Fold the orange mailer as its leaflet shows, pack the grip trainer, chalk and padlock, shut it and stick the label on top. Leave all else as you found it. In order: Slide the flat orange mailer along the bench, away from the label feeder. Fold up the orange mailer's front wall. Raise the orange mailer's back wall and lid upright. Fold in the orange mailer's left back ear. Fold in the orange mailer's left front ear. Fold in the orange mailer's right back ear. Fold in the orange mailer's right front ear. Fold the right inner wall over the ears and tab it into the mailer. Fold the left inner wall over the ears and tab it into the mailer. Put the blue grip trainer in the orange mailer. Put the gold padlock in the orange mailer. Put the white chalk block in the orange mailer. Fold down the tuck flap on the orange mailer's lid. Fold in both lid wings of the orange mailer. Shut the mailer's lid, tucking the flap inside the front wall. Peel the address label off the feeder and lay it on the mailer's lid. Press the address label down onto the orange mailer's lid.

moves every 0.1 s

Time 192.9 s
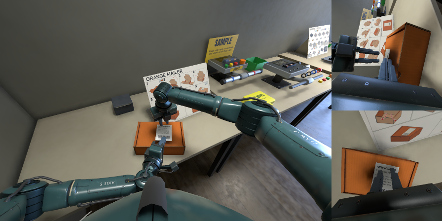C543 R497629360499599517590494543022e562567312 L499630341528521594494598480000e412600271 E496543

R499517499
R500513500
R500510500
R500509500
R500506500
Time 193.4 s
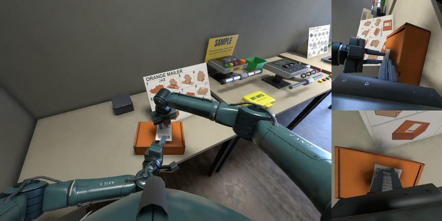C543 R497634360499599517590494543022e560570311 L498630342528521594494598480000e412600271 E496543

hold
hold
L500500499500500501512
R500504500
hold
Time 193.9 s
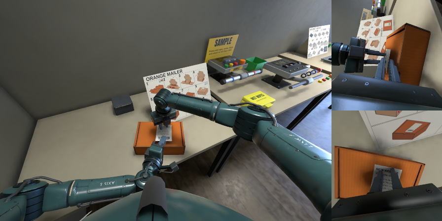C543 R497634360499599517590494543022e560570311 L499629341528521594494598480012e412600271 E496543

hold
L498500496
L495499486
L492499478500500500488
L490499475
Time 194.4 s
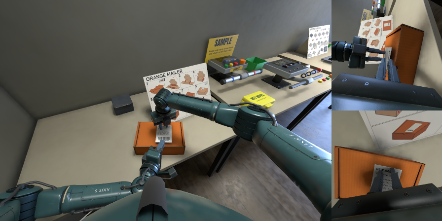C543 R497634360499599517590494543022e560570311 L496629335528521594494598480002e410600268 E496543

L483505479496497501500
L473513487490493503500e485495492
L467519494485491503500e485493496
L466520499484491504500
L473518503487493503500
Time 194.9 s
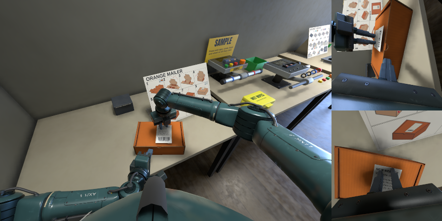C543 R497634360499599517590494543021e560570311 L482637329515541590493591459000e402598264 E496543

L485512509491496502500
L495507510495498501500
L500503507
hold
hold
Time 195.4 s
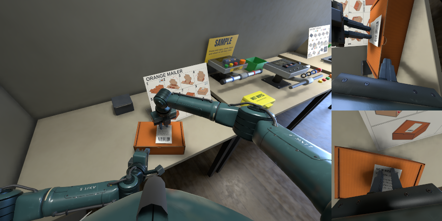C543 R497634360499599517590494543021e560570311 L479639332512547587493588453000e402597265 E496543

R500503494
R500503487
R500503481e509501499
R500503480
R500503480
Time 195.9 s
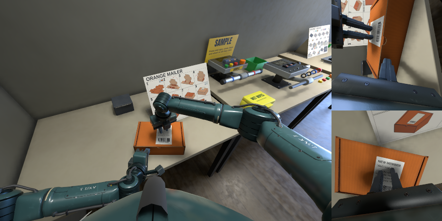C543 R497634354499598518590493542022e564571311 L480639332512547587493588453000e402597265 E496543

R501503480
R500503480 L500500501
R501502481
R500502480
R500502481
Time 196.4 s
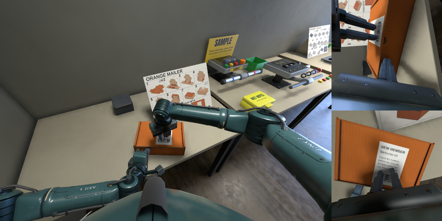C543 R497635344499598517590494542022e568572309 L479639332512547587493588453000e402597265 E496543

R500500482
R501496485
R501484490
R503472496500500500538
R514470500501500503500e522486501
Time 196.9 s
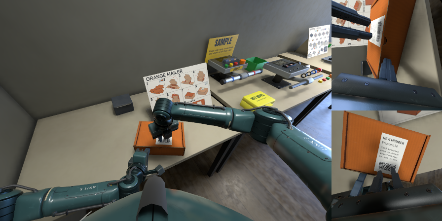C543 R498627338499598517590494543029e571571309 L480639332512547587493588453000e402597265 E496543

R528474502502500506500e539487495 L499499499
R538477503503500509500e551490487 L493493493497502501500
R542478503503499510500e557490480 L484485487494503501540
R544479503503499510500 L473475491492503502540
R543481502503499510500 L466469499491503502540
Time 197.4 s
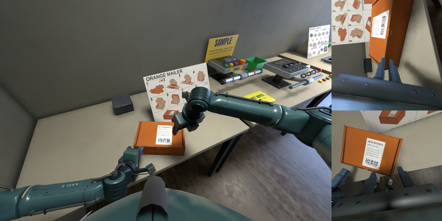C543 R519615340482596522590507543060e596565302 L471632329514555582490584446015e394591264 E496543

R538483502503499509500 L463465507492503502540
R531486502502499507500 L464465510493502501540
R517492502 L469470510494502501500
R506498501501500501500 L475476508495502501500
L486487505497501501500
